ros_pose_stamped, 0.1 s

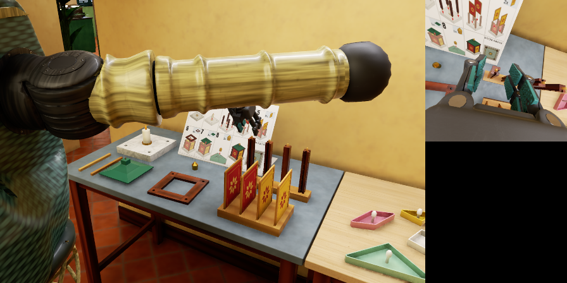R 718 -492 251, 57 -21 -80, -34 -94 0, 50. Base. Camera -474 -565 718, 90 16 -41, 17 -98 0
pose: {position: {x: 0.7183, y: -0.4923, z: 0.2507}, orientation: {x: 0.934, y: -0.163, z: 0.314, w: 0.057}}
gripper: {position: 0.0497}
base: {forward: 0.0000, left: 0.0000, turn_left: 0.000}

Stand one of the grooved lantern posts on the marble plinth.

pose: {position: {x: 0.7156, y: -0.4989, z: 0.2445}, orientation: {x: 0.934, y: -0.164, z: 0.313, w: 0.058}}
base: {forward: 0.0001, left: 0.0000, turn_left: 0.000}
